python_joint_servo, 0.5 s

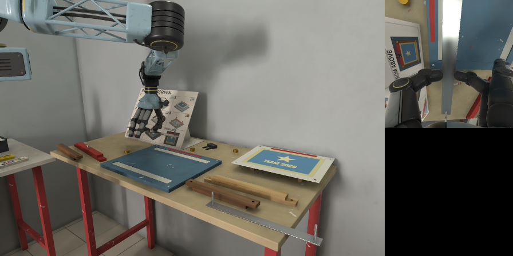R joints 25 95 72 103 85 -76 56, 627 241 103, -8 -3 -100, -92 -37 8, 22, tips 0 -25 158, 30 108 170, 0 20 160, -30 95 177. Torso joints 791. Camera 168 -948 433, 48 84 -25, 86 -50 -2
arm.servo_j([0.438, 1.650, 1.251, 1.793, 1.489, -1.327, 0.986])
arm.gripper.move(0.022)
arm.move_thumb(0.000, -0.025, 0.158)
arm.move_index(0.030, 0.108, 0.170)
arm.move_middle(0.000, 0.020, 0.160)
arm.move_ring(-0.030, 0.095, 0.177)
torso.move(0.791)

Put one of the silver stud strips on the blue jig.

arm.servo_j([0.582, 1.632, 1.225, 1.687, 1.555, -1.336, 0.732])
arm.gripper.move(0.007)
arm.move_thumb(0.000, -0.019, 0.155)
arm.move_index(0.030, 0.109, 0.169)
arm.move_middle(0.000, 0.010, 0.155)
arm.move_ring(-0.030, 0.094, 0.177)
